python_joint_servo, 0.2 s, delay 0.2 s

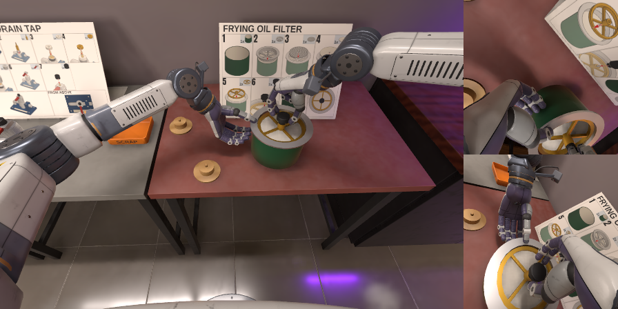R joints 113 46 -118 105 96 -40 12, 565 -138 149, 0 0 -100, 71 71 0, 40, tips 15 19 124, 24 74 125, 6 74 125, -10 40 66, -22 39 59. L joints 69 26 -73 82 97 -64 127, 581 -50 93, -11 -97 -24, -13 -22 97, 34, tips 15 -20 125, 21 -69 125, 4 -69 125, -12 -70 122, -28 -72 109. Torso joints 607. Base. Head 0 51. Camera 122 1 533, 62 0 -78, 0 -100 0
right.servo_j([1.977, 0.807, -2.062, 1.825, 1.678, -0.692, 0.205])
right.gripper.move(0.040)
right.move_thumb(0.015, 0.019, 0.124)
right.move_index(0.024, 0.074, 0.125)
right.move_middle(0.006, 0.074, 0.125)
right.move_ring(-0.010, 0.040, 0.066)
right.move_little(-0.022, 0.039, 0.059)
left.servo_j([1.203, 0.452, -1.270, 1.423, 1.685, -1.123, 2.218])
left.gripper.move(0.034)
left.move_thumb(0.015, -0.020, 0.125)
left.move_index(0.021, -0.069, 0.125)
left.move_middle(0.004, -0.069, 0.125)
left.move_ring(-0.012, -0.070, 0.122)
left.move_little(-0.028, -0.072, 0.109)
torso.move(0.607)
base.move(0.000, 0.000, 0.000)
head.move(0.001, 0.899)

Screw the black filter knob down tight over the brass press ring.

right.servo_j([1.594, 0.784, -1.580, 1.540, 2.032, -1.090, -0.782])
right.move_thumb(0.014, 0.019, 0.124)
right.move_ring(-0.010, 0.040, 0.065)
right.move_little(-0.021, 0.039, 0.059)
left.servo_j([1.190, 0.444, -1.285, 1.405, 1.674, -1.124, 2.208])
left.gripper.move(0.019)
left.move_thumb(0.015, -0.050, 0.117)
left.move_middle(0.004, -0.069, 0.126)
left.move_little(-0.028, -0.071, 0.109)
torso.move(0.611)
